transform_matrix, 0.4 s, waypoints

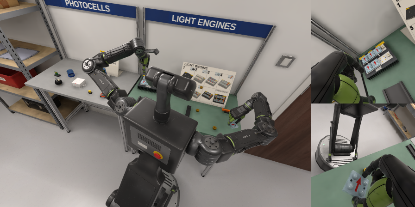R 495 -320 89, 1 -1 -100, -75 67 -1, 28, tips 15 17 124, 15 77 125, 6 44 65, -10 40 58, -21 40 53. L 380 332 334, -1 0 -100, -95 -32 1, 36, tips 15 -12 124, 15 -82 125, 6 -43 74, -10 -40 66, -22 -39 59. Base. Camera -341 -174 870, 62 35 -70, 54 -84 5
right matrix: -0.667 -0.745 0.007 0.495 -0.745 0.667 -0.008 -0.320 0.001 -0.011 -1.000 0.089; gripper: 0.028; thumb: 0.015 0.017 0.124; index: 0.015 0.077 0.125; middle: 0.006 0.044 0.065; ring: -0.010 0.040 0.058; little: -0.021 0.040 0.053
left matrix: 0.318 -0.948 -0.005 0.380 -0.948 -0.318 -0.003 0.332 0.001 0.006 -1.000 0.334; gripper: 0.036; thumb: 0.015 -0.012 0.124; index: 0.015 -0.082 0.125; middle: 0.006 -0.043 0.074; ring: -0.010 -0.040 0.066; little: -0.022 -0.039 0.059
base: 0.000 0.000 0.000

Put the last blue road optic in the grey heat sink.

right matrix: -0.667 -0.745 0.004 0.495 -0.745 0.667 -0.009 -0.320 0.004 -0.009 -1.000 0.133; gripper: 0.014; thumb: 0.016 0.028 0.123; index: 0.016 0.067 0.124; middle: 0.006 0.044 0.064; ring: -0.010 0.041 0.058; little: -0.021 0.040 0.052
left matrix: 0.316 -0.949 -0.014 0.380 -0.949 -0.316 0.010 0.333 -0.014 0.010 -1.000 0.333; index: 0.015 -0.081 0.125; middle: 0.006 -0.044 0.074; little: -0.021 -0.039 0.060
